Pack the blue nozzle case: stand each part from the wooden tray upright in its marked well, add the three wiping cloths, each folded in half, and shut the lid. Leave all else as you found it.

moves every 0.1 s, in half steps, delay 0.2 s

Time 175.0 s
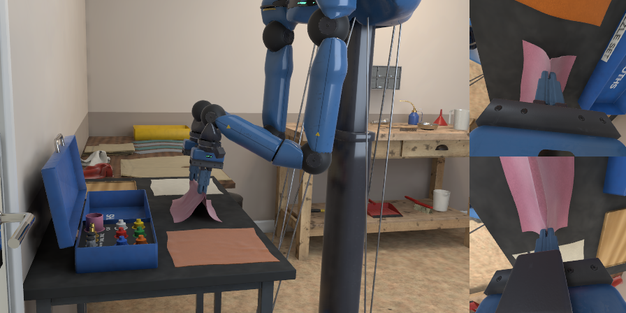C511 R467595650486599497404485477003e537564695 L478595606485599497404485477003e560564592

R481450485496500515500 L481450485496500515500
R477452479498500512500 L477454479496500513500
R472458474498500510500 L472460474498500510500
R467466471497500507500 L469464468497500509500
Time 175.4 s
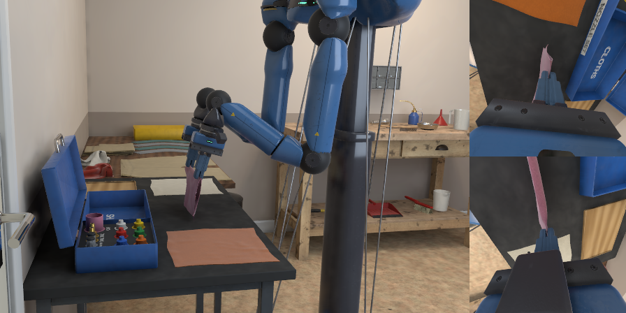C511 R464584647474596494406474477003e536564694 L474584603474596494406473478003e559564592

R466472467499500504500 L466470465
R468474465501500504500 L466474465499500504500
R468478466499500504500 L468478466
R473482472499500504500 L473482470498500502500
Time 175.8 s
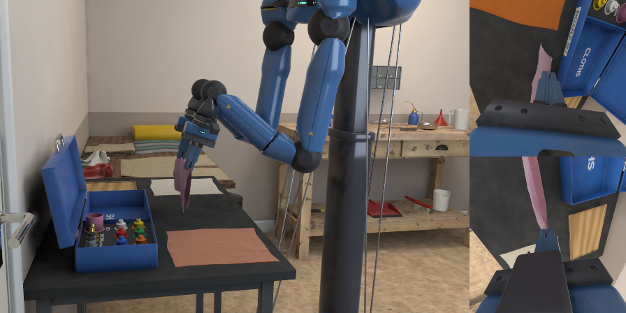C511 R457576640470595493408469477003e529563688 L467576596469595493408468478003e553564593

R478484477 L478484477498498502500
R483486482 L485486482498498502500
R490490489 L490490487
R495496495 L495496493
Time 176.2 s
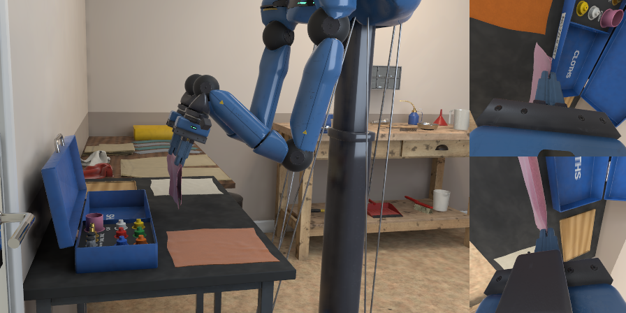C511 R451572634468594492408467478003e522561682 L461572590467594492409466478003e546563592

R497498496
hold
R500498500500500502500
hold
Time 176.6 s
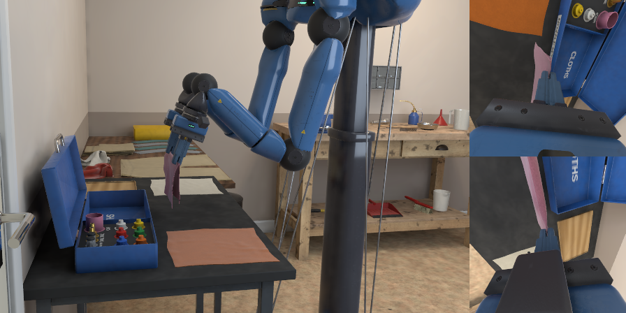C511 R450571633468594492408467478003e520561680 L460571589467594492409466478003e545562592

R500500502
hold
hold
hold
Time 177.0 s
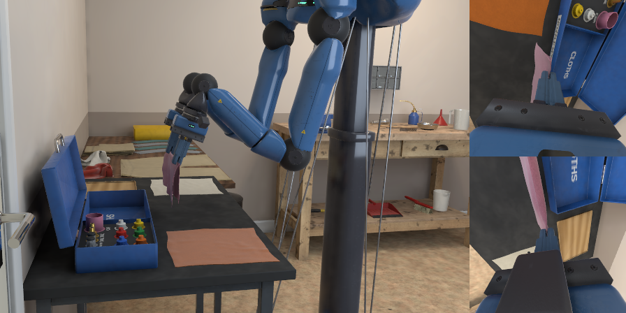C511 R450571633467594492409466478003e520561680 L460571589467594492409466478003e545562592

hold
hold
hold
hold
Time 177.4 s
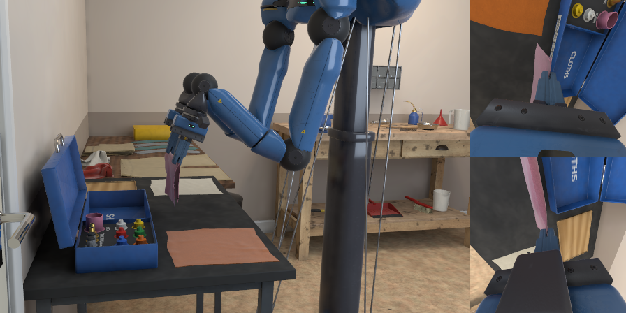C511 R450571633467594492409466478003e520561680 L460571589467594492409466478003e545562592

hold
hold
hold
hold
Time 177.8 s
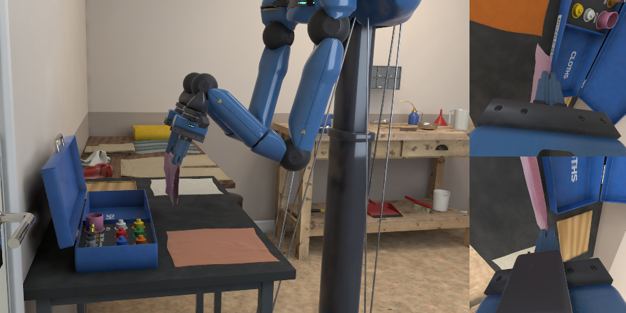C511 R450571633467594492409466478003e520561680 L460571589467594492409466478003e545562592

hold
hold
hold
hold
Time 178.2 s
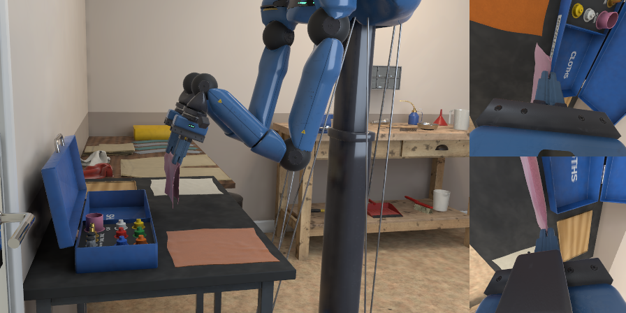C511 R450571633467594492409466478003e520561680 L460571589467594492409466478003e545562592

R495500497 L493498497
R489500492 L487498492
R480498487 L479498485
R471498480 L473500480
R461498474 L462500476
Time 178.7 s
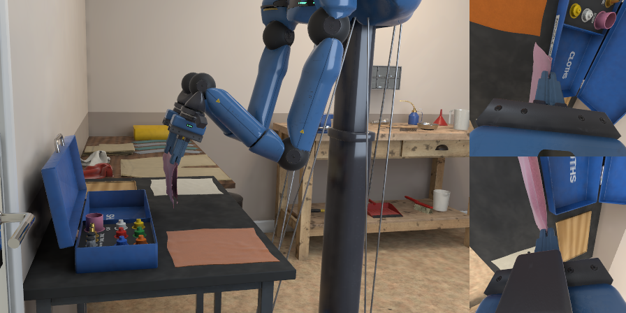C511 R448571632467594492409466478003e519560679 L458571588467594491409466478003e543562592

R455498471 L455496469500502502500
R450496467 L450496465
R448496466498500500500 L448498466
R446498466 L446498466
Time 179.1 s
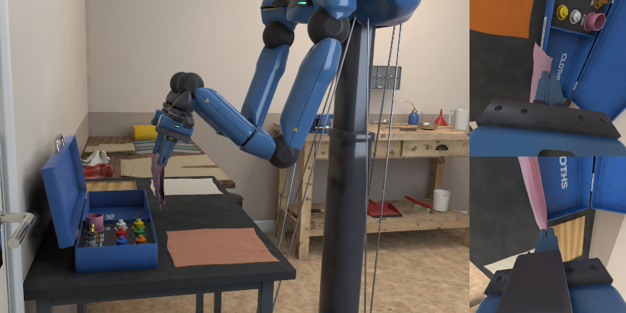C511 R439571626467594492409466477003e512558674 L449571582467594492409466479003e537560590

R444498466 L446498466
R445500470 L444500468
R443504472 L445502472
R442506477 L444506476
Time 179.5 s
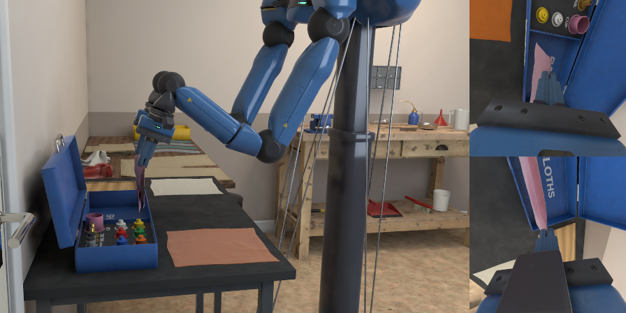C511 R427571618467594492409466478003e503552668 L437571574467594492409466478003e527556587

R440508481 L440510481
R441512483 L441512483
R441516485 L441514485
R446522488 L446520488
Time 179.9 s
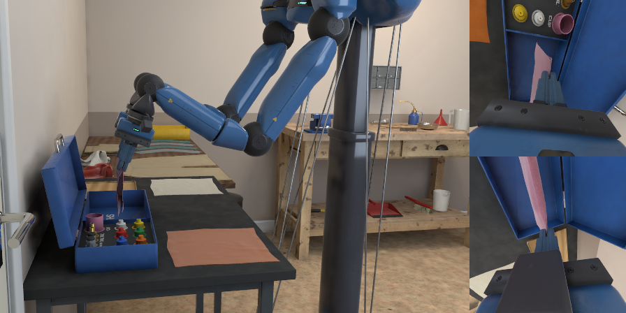C511 R413573613467594492408466478003e494545663 L424573569467594492409466479003e517551584

R452526489 L452526489
R462530490 L462530492
R470532492 L470530492
R477530496 L477530496
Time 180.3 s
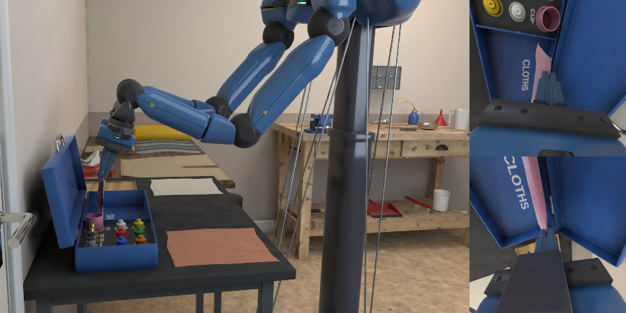C511 R402578610467594492408466478003e487538660 L412578566467594492409466478003e508545583

R481526497 L481526497
R488522498 L488522498
R491516497 L491516497
R494510499 L496510499
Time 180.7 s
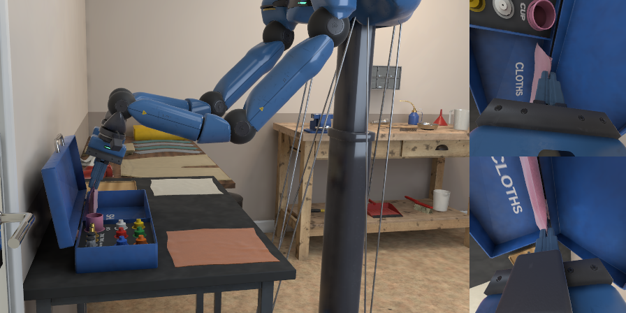C511 R397585609467594492409466478003e483534658 L407585565467594492409466479003e505542582

R496506501 L498504500
L500502500
L500500500
hold
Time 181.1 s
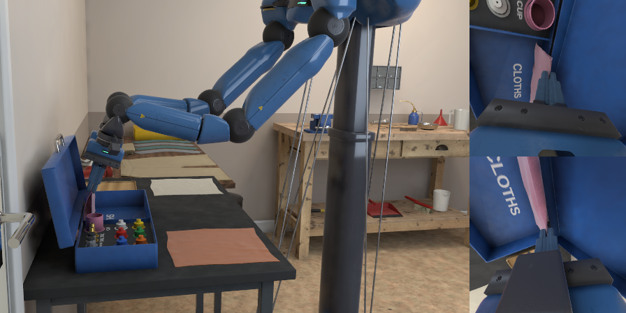C511 R395587609467594492409466478003e482533658 L406587565466594492409465479003e504541582

R502500500
hold
hold
hold
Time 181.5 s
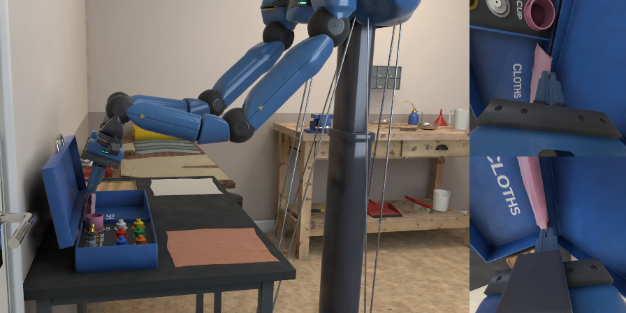C511 R396587609467594492409466478003e482533658 L406587565466594492409465479003e504541582

hold
R504502501 L504502501
R509506503 L509506503
R515512504500502500500 L515512504502500498500
R519516505 L521516503
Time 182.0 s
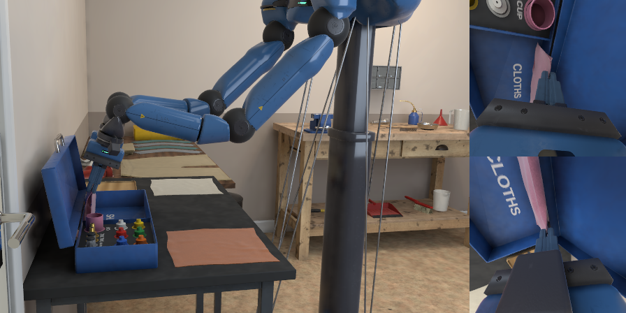C511 R396587609467594492409466478003e482533658 L406587565466594492409465479003e504542582

R521518505 L523518504
R523518504502500498500 L523520504500498498500
R523518506 L523518504
R521520507502500498500 L523518504502500498500
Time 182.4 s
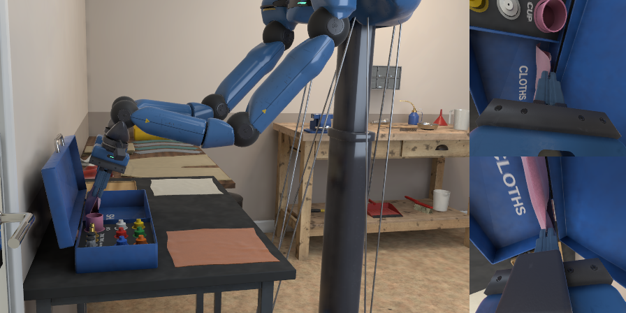C511 R400591610467594492408466479003e485537659 L410591566467594493408467478003e508545582

R521520505 L521520507501500496500
R523518504499500496500 L521520505
R523518506 L523518504500500498500
R521518507502500498500 L523518506502500498500
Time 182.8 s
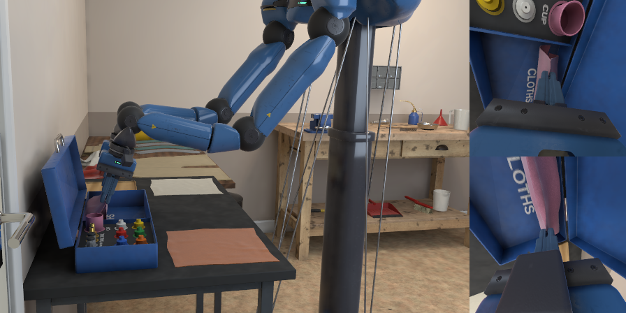C511 R404595611469595493408468478003e489540661 L415595567469595493408469477003e512547583

R523520506501500496500 L523518506501500496500
R523520506501500496500 L523520504
R521520507501500496500 L523520504501500496500
R521518505501500496500 L521518507501500496500
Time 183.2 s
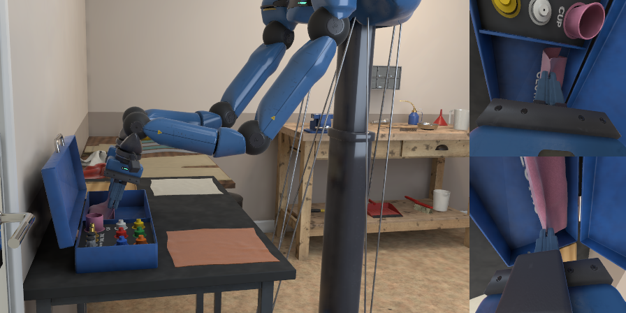C511 R409599612471596493407471478003e492543662 L420599568472596494407471477003e515550584

R521518505501500496500 L521520507501500496500
R523520506501500496500 L523520504501500496500
R523520504501500496500 L523518504501500496500
R521520505501500496500 L523520506499500494500
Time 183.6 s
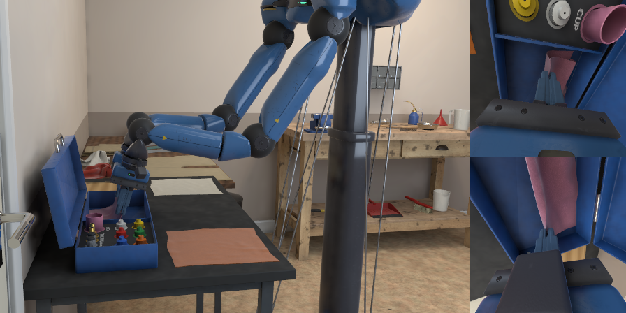C511 R414604613475597494406474478003e494545664 L425604570474597495406474477003e519552584

R521518505501500496500 L521520507499500494500
R521518505501500496500 L519518505501500496500
R517514503501500496500 L517514503501500496500
R513512504499500496500 L512510502
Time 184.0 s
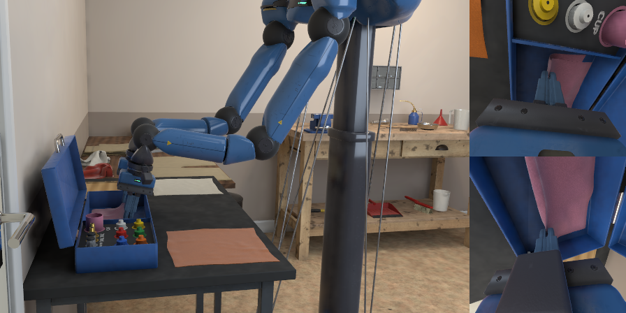C511 R419608614478597495405477478003e497547665 L430608571478597495405478477003e522554585

R509508503500500498500 L509508503502500498500
R504504501 L506504501
hold
R502500502 L500500500
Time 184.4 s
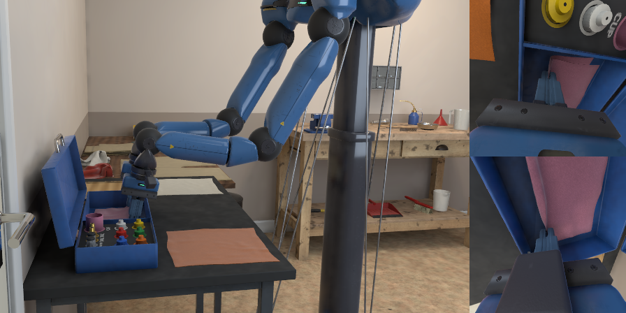C511 R422611615480598495405479478003e498548665 L433611571480598496405480477003e523555585

hold
hold
hold
hold
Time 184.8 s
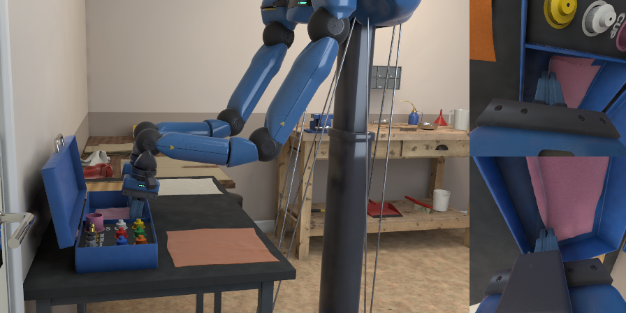C511 R422611615480598495405479478003e498549666 L433611571481598496405480477003e523555585

R500500500500500498500
L502500500500500498500
R500502500502500498500 L502502502499500496500
R502502502501500496500 L502502502501500496500
R502502500501500496500 L504502499501500496500
R502502500501500496500 L504502499
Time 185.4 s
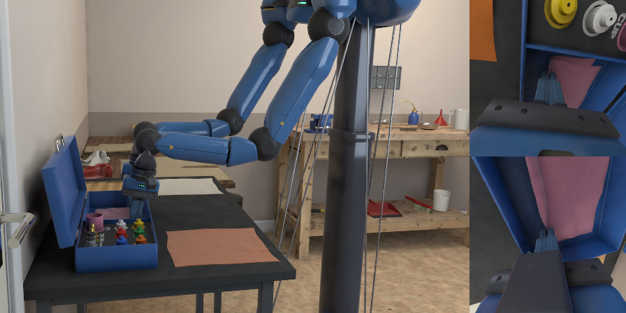C511 R422612615481598496404481477003e497548665 L433612571482598496405482477003e523554585

R502502500501500496500 L504502501499502496500
R502500502501500496500 L504502501501502496500
R500500502501500496500 L504502499501500496500
R500502502501500496500 L502502500
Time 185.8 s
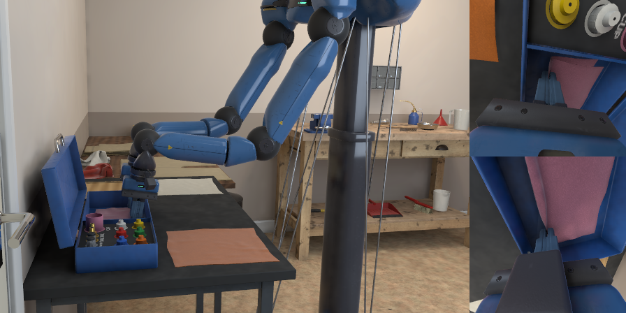C511 R423612615485599497404484477003e496547664 L434612572485599496404484477003e522554585

R502504500501500496500 L502502502499500496500
R502502500 L504502501501500496500
R502502502499500496500 L502502500501500496500
R502502502501500496500 L502502500499500496500
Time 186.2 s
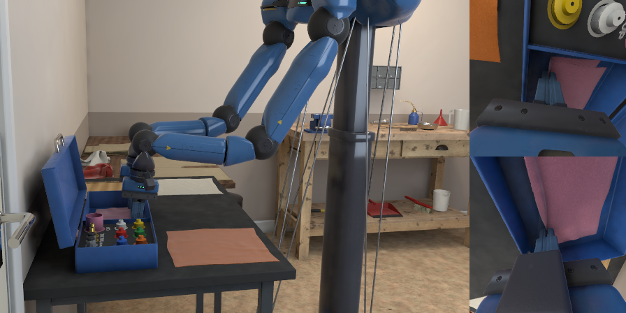C511 R423613615488599497403488477003e494546663 L434613572488599497403487477003e521553585

R500502500501500496500 L504502501499500496500
R500502500501500496500 L504502501501500496500
R500500502 L502500500
R502500502500500498500 L502500500
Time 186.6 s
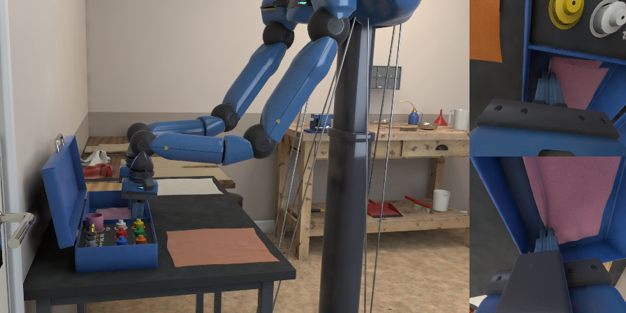C511 R423613615491600498403491477003e493544663 L435613572491600497403490477003e520553585

hold
hold
hold
R500498500500500500510 L500500500500500498510
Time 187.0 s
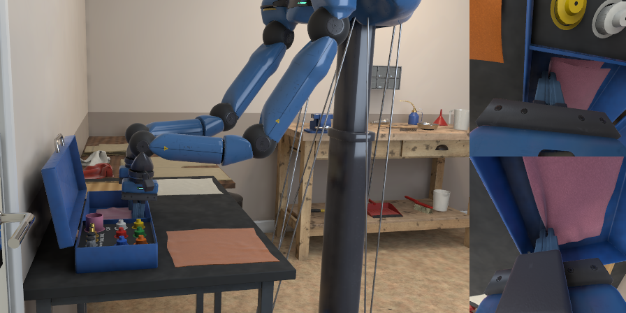C511 R423614615493600498403492477003e492544663 L435614572492600498403492477003e519552585

hold
R500500500 L500498500500500500500
hold
hold
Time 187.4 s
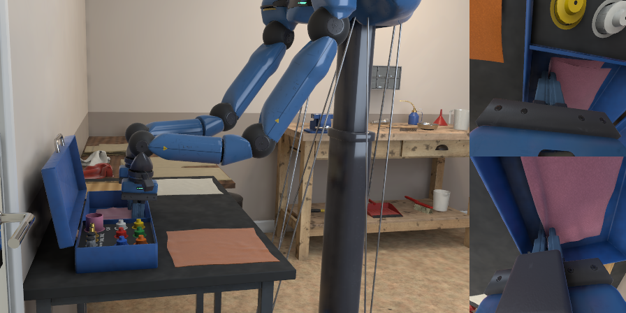C511 R423614615493600498403492477012e492544663 L435614572493600498403492477003e519552585

L500500500
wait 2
R500494500 L500494500
R500488500 L500488500
R502480500 L500480500
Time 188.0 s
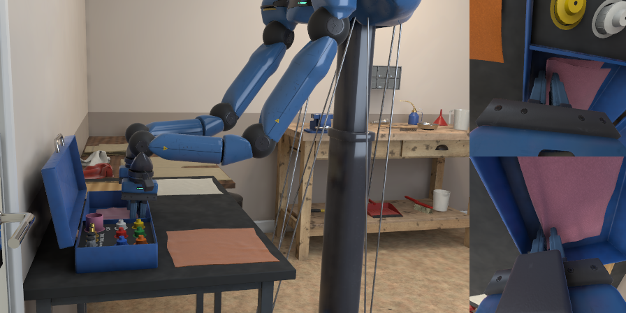C511 R423614615493600498403492477013e492544663 L435614572492600498403492477013e519552585

R502472502500498502503 L502472500500500500503
R502462502 L502462500
R504456501500500500507 L502456500500498502507
R506454501 L502454500
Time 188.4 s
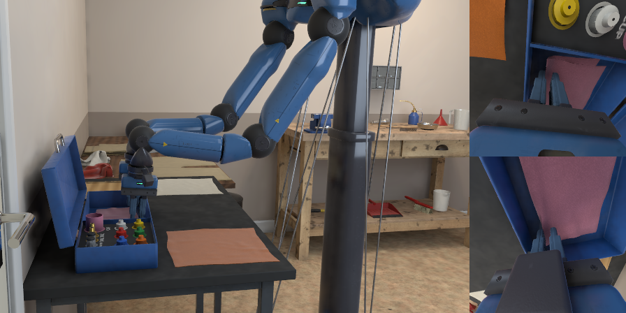C511 R423609615492600498403492476013e493545663 L435609572492600498403492477013e519552585

R506454501500500502504 L504454501500500500504
R506458501 L502456502
R506462501500500502500 L502462502500500502500
R504472501 L500474500
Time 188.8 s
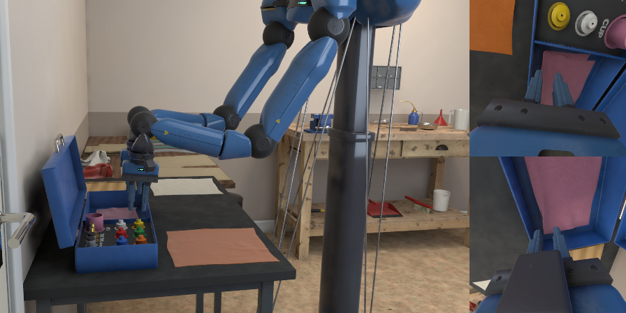C511 R424599616491600498403491476024e494546664 L436599572491600498403491476024e519552584

R502484502 L500484500
R500494500 L500492500
hold
hold
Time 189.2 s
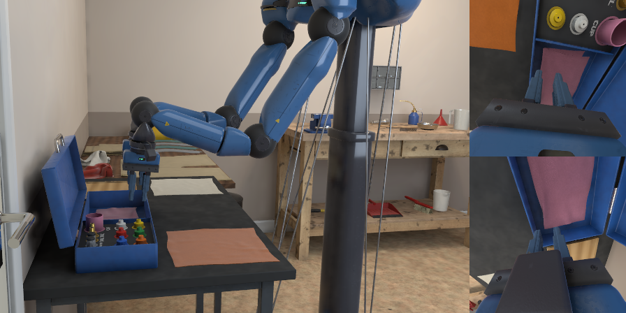C511 R425593616490599498403490476024e495546664 L436593572490599498403490476024e519552584

hold
R509498495500500500503 L509498495500500500503
R520500489500500500507 L520500489500500500507
R533502479500500498500 L533502479500500498500
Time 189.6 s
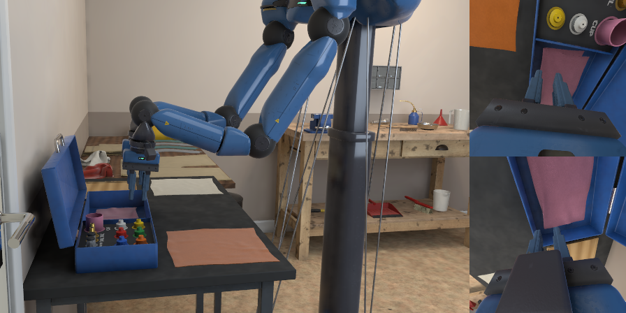C511 R425593616490599498403490476024e495546664 L436593572490600498403490476024e519552584

R544502471500500498513 L544502471500500498507
R559502460502500498500 L559504460500500498500
R570504453501502496505 L570504453499500496504
R575506450 L573506450
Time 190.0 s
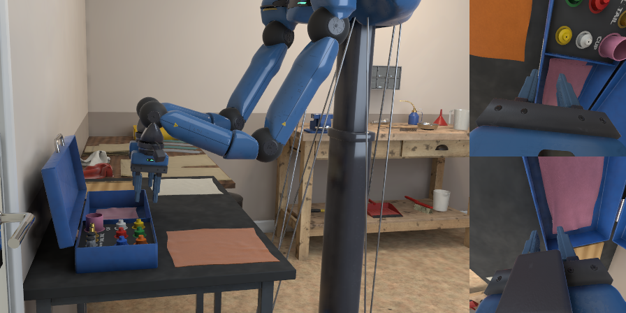C511 R434594610491600498403491476037e498548663 L444593566491600498403491476037e524555583

R575506450499500496503 L575508450501500496503
R573508448 L575510450
R573512448501500496500 L573512448499500496500
R573516448501500496500 L571514448499500496500
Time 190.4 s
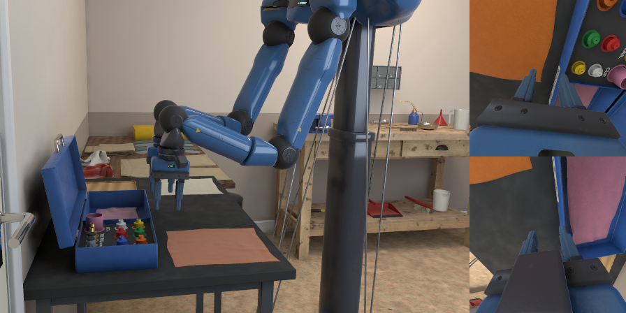C511 R450595599494600498403493477044e505549659 L461595555494600499403494476044e535559581

R571516446499500496500 L571516448501500496500
R573516446499500496500 L573518448501500496500
R571516448501500496500 L571516448499500496500
R566514453 L566514453499500496500
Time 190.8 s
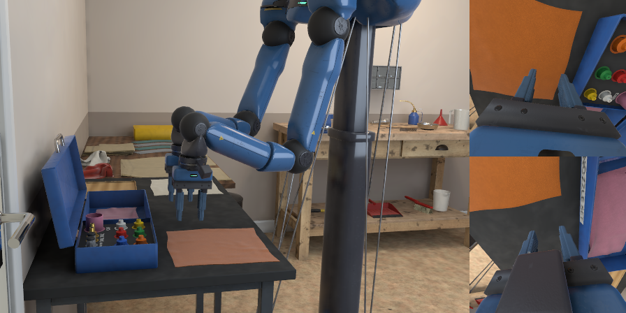C511 R466598587496600499403496477044e511549655 L476598543496600499403496477044e545562581

R558512458500500498500 L558512457499500496500
R549512464499500496500 L549512464
R542510469 L542510469500500498500
R532506475 L533508477
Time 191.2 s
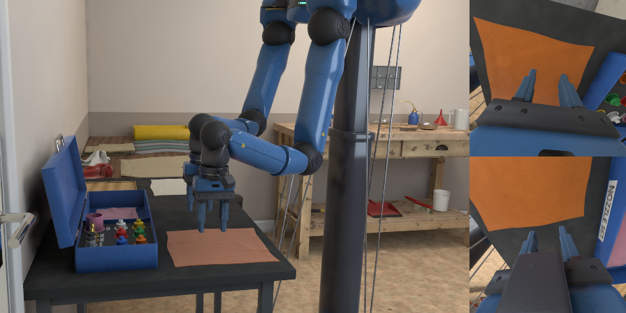C511 R480602577498600500403498477044e516548649 L490602533498600499403498477044e551563581

R525504482500500498500 L525506482500500498500
R517504489 L516504487
R511502492 L509502493500500498500
L506500497
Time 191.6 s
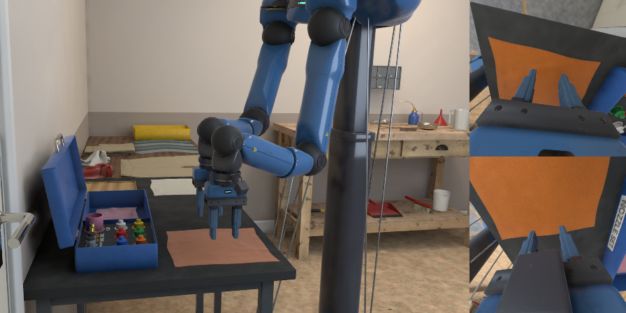C511 R487603572500600500403500477044e518546646 L497603528499600500403499477044e554563582

hold
hold
hold
R500508502 L498508500
R502520502 L498520502
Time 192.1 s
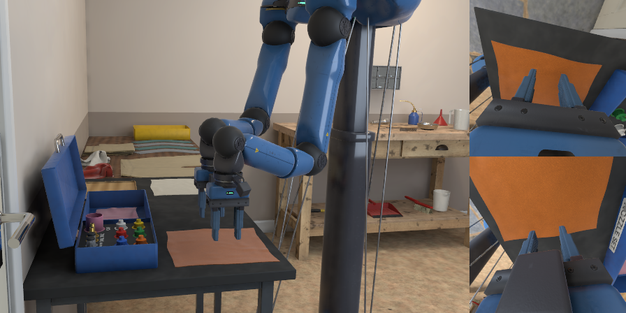C511 R487604571500600500403500477044e518546645 L498604527500600500403500477044e554563581

R503532504 L499532504
R501540504500498500500 L497540505
R501538506 L497538505
R501530504 L499530504
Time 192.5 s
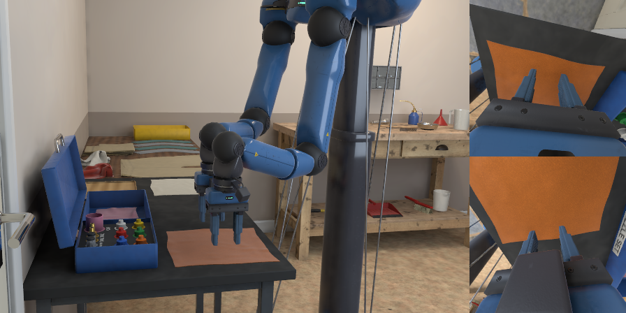C511 R488608571500600500403500477044e518546645 L498608527500600500403500477044e554563582

R501520504 L498520502
R500510502 L498510500
L500504500
hold
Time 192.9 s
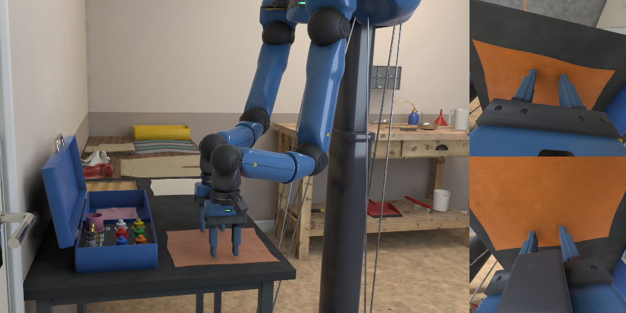C511 R488615572500600500403500476044e518546645 L497615528500600500403500477044e555563583

R502500500
hold
hold
R500504500 L500502502
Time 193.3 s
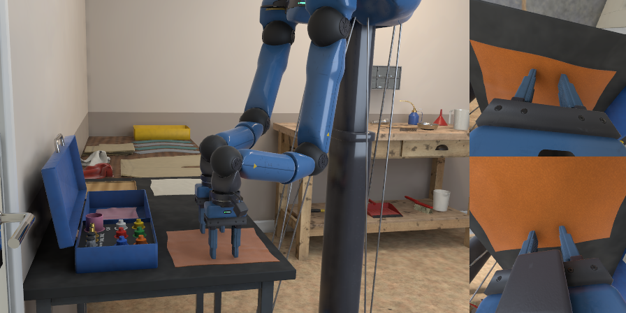C511 R488615572500600500403500476044e518546646 L497615528500600500403500477044e555563583

R500508500 L500506502
R500508500 L500508500
R500508500 L500508500
L500508500
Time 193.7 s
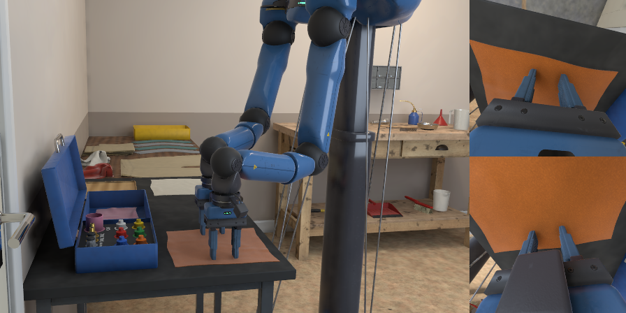C511 R488616572500600500403500476044e518546645 L497616528500600500403500477044e555564583

L500508500502500500500
hold
hold
hold
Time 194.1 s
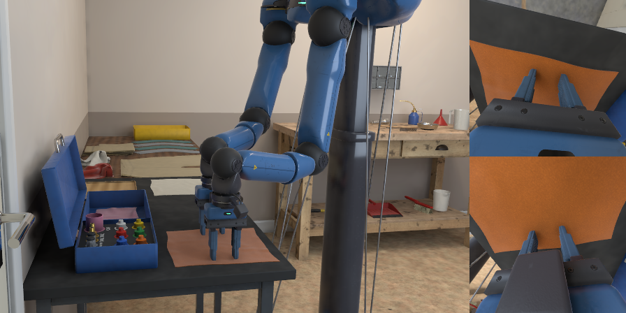C511 R488616572500600500403500476044e518546645 L497616528500600500403500477044e555563583

R500508500500500500490 L500508500500500500490
R500508500500500500490 L500508500500500500490
R500508500500500500490 L500508500502500500490
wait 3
R498508500500500500493 L500510500500500500493
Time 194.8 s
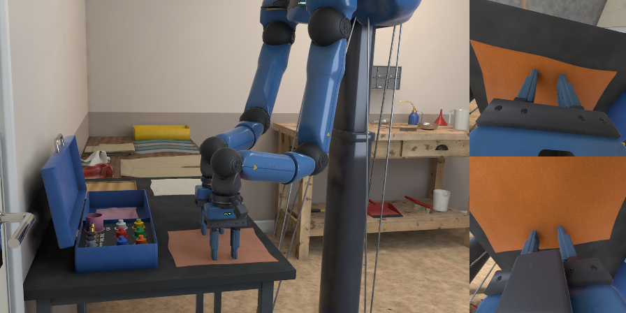C511 R488616572500600500403500476035e518546645 L497616528500600500403500477035e555563583

hold
L500508500
R498508500500500500490
hold
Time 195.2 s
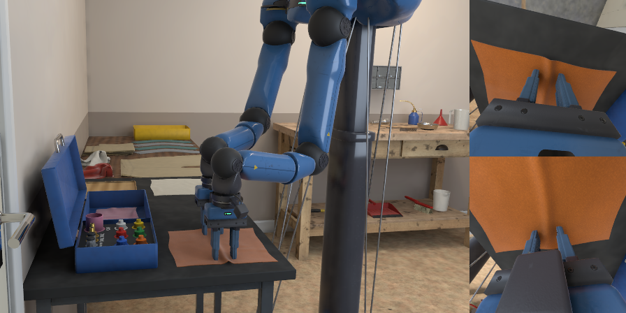C511 R488616572500600500403500476031e518546645 L497616528500600500403500477029e555563583

R498502498500500500509 L498502498
hold
L498502498500500500503
hold
